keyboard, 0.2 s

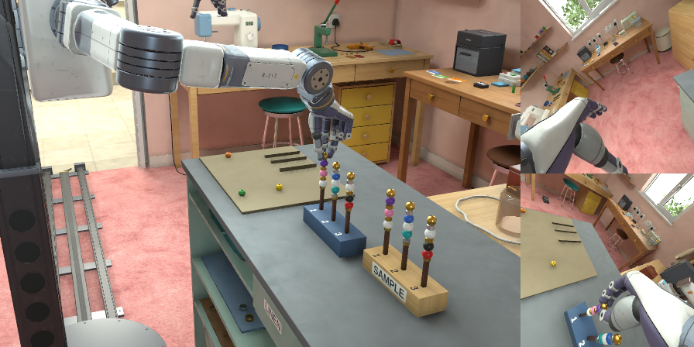R 137 415 1163, 0 100 0, 56 0 83, 8, tips 15 35 124, 24 56 125, 6 58 126, -10 41 61, -21 40 55. L -164 206 1893, 0 100 0, -79 0 -61, 96, tips 15 12 123, 21 -106 124, 4 -106 125, -13 -107 122, -28 -104 102. Base. Camera 591, 0 37 93, 100 0 0

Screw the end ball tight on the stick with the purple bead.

R> a1 e15 x8 middle 0 -1 0 ring 0 0 -1 little 0 0 -1
